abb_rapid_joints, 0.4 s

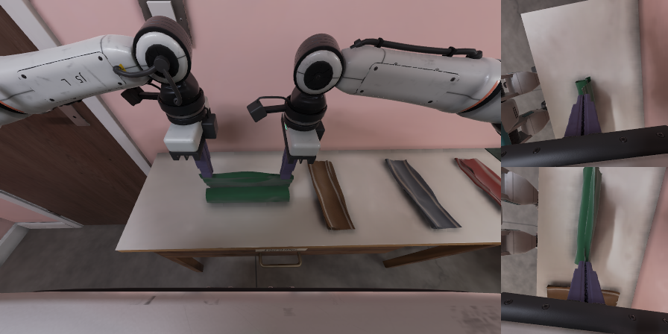R joints 94 31 -87 110 95 -93 -10, 402 -91 921, 0 0 -100, 100 -1 0, 2. L joints 93 34 -82 113 -84 98 -11, 394 108 940, 0 0 -100, 100 -1 0, 2. Torso joints 314. Base. Head 0 52. Camera 145 0 1276, 61 0 -79, 0 -100 0
T_ROB_R: MoveAbsJ [94.0,30.9,-87.1,109.9,94.8,-93.2,-10.2], vmax, fine, tool0;
T_ROB_R: g_MoveTo 2.2;
T_ROB_L: MoveAbsJ [92.6,33.6,-81.7,112.5,-84.5,98.2,-11.1], vmax, fine, tool0;
T_ROB_L: g_MoveTo 1.7;
Set_torso [314.4];
Set_base [0.0,0.0,0.0];
Set_head [0.0,52.1];

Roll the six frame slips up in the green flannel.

T_ROB_R: MoveAbsJ [93.6,31.9,-87.3,115.0,93.4,-92.6,-6.3], vmax, fine, tool0;
T_ROB_R: g_MoveTo 3.5;
T_ROB_L: MoveAbsJ [92.0,34.8,-81.9,118.5,-85.3,97.4,-6.4], vmax, fine, tool0;
T_ROB_L: g_MoveTo 3.3;
Set_base [-0.1,0.0,0.0];
